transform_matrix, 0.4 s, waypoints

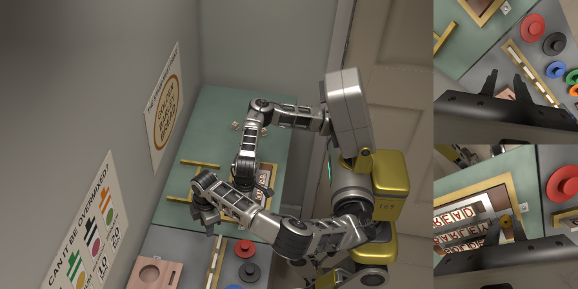R 379 71 47, 0 0 -100, 19 98 0, 25. L 485 212 124, 0 0 -100, -50 87 0, 35. Base. Camera 345 1084 1382, 8 -70 -71, -99 -10 -2
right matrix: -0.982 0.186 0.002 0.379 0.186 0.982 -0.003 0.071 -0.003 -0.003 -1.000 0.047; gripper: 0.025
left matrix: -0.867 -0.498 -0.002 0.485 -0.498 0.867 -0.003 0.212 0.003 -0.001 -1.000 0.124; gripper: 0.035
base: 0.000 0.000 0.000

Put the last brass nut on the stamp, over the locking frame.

right matrix: -0.982 0.187 0.004 0.379 0.187 0.982 -0.003 0.071 -0.004 -0.002 -1.000 0.052; gripper: 0.040
left matrix: -0.867 -0.498 -0.002 0.484 -0.497 0.867 -0.003 0.211 0.003 -0.001 -1.000 0.125
base: 0.000 0.000 -0.001
